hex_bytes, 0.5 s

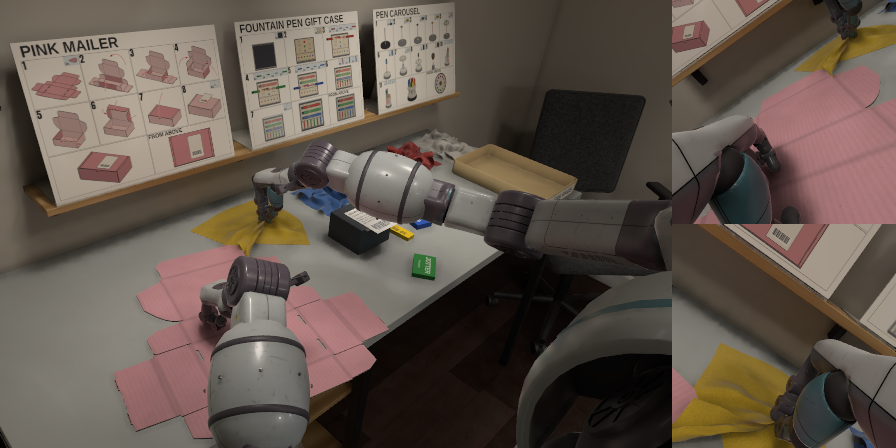R -110 716 1176, -12 98 13, -70 -18 70, 0, tips 18 45 153, 31 57 153, 6 61 155. L -143 760 783, -2 100 3, 70 4 -71, 33, tips 28 -20 132, 24 -92 136, 8 -54 93. Base. Camera 763, 5 52 85, 100 -10 0

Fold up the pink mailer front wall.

9037DC78D4D880282BFFF800800800800800800800800800800800800800800800AC77F98127FE80B8047EC800800800800800800
